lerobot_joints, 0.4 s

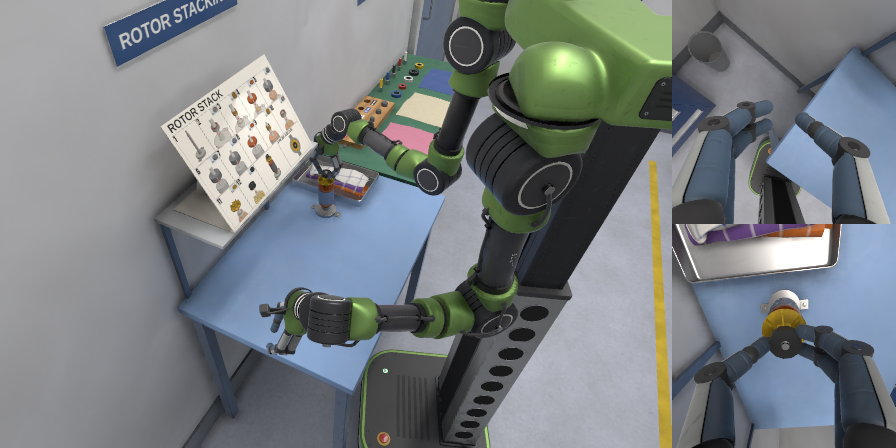R joints 38 -2 100 13 -60 160, 441 -474 186, 0 0 -100, -94 35 0, 26, tips 0 -22 144, 12 21 146, -12 21 146. L joints 23 -13 125 50 -90 82, 464 262 302, 47 0 -88, 23 -97 12, 24, tips 0 21 146, 12 -20 147, -12 -20 146. Torso joints 833. Base. Camera 303 767 1153, 6 -71 -70, -99 -10 2
{"right_j1.pos": 38.0, "right_j2.pos": -1.5, "right_j3.pos": 99.6, "right_j4.pos": 12.9, "right_j5.pos": -60.1, "right_j6.pos": 160.0, "right_grip.pos": 21, "right_thumb_x.pos": 0.0, "right_thumb_y.pos": -22.0, "right_thumb_z.pos": 144.2, "right_index_x.pos": 11.5, "right_index_y.pos": 21.1, "right_index_z.pos": 145.5, "right_middle_x.pos": -11.5, "right_middle_y.pos": 21.2, "right_middle_z.pos": 145.8, "left_j1.pos": 22.6, "left_j2.pos": -13.2, "left_j3.pos": 124.7, "left_j4.pos": 50.0, "left_j5.pos": -90.3, "left_j6.pos": 82.5, "left_grip.pos": 19, "left_thumb_x.pos": 0.0, "left_thumb_y.pos": 21.2, "left_thumb_z.pos": 145.7, "left_index_x.pos": 11.5, "left_index_y.pos": -20.2, "left_index_z.pos": 146.9, "left_middle_x.pos": -11.5, "left_middle_y.pos": -19.6, "left_middle_z.pos": 146.5, "t1.pos": 832.9, "forward.pos": 0.0, "left.pos": 0.0, "turn_left.pos": 0.0}

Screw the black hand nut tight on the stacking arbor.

{"right_j1.pos": 37.8, "right_j2.pos": -1.5, "right_j3.pos": 99.7, "right_j4.pos": 12.2, "right_j5.pos": -60.1, "right_j6.pos": 161.1, "right_grip.pos": 24, "right_thumb_x.pos": 0.0, "right_thumb_y.pos": -24.2, "right_thumb_z.pos": 144.3, "right_index_x.pos": 11.5, "right_index_y.pos": 23.8, "right_index_z.pos": 145.7, "right_middle_x.pos": -11.5, "right_middle_y.pos": 23.8, "right_middle_z.pos": 145.9, "left_j1.pos": 22.6, "left_j2.pos": -13.2, "left_j3.pos": 124.7, "left_j4.pos": 50.0, "left_j5.pos": -90.3, "left_j6.pos": 82.5, "left_grip.pos": 19, "left_thumb_x.pos": 0.0, "left_thumb_y.pos": 20.8, "left_thumb_z.pos": 145.7, "left_index_x.pos": 11.5, "left_index_y.pos": -20.3, "left_index_z.pos": 146.8, "left_middle_x.pos": -11.5, "left_middle_y.pos": -19.1, "left_middle_z.pos": 146.4, "t1.pos": 832.9, "forward.pos": 0.1, "left.pos": 0.2, "turn_left.pos": 0.0}
